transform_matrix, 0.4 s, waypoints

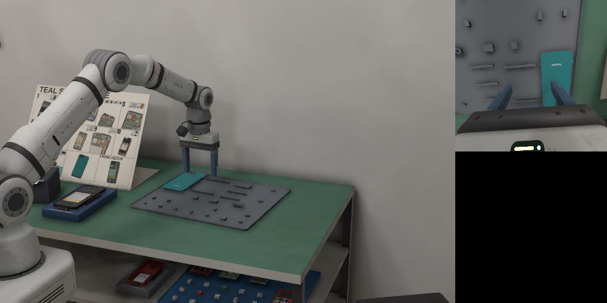R 726 -151 861, 0 0 -100, 5 100 0, 81. Base. Camera -952 -995 1539, 87 39 -31, 41 -91 -1
matrix: -0.999 0.048 -0.001 0.726 0.048 0.999 -0.004 -0.151 0.001 -0.004 -1.000 0.861; gripper: 0.081
base: 0.000 0.000 0.000

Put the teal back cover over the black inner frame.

matrix: -0.999 0.047 -0.003 0.742 0.047 0.999 0.001 -0.090 0.003 0.001 -1.000 0.849
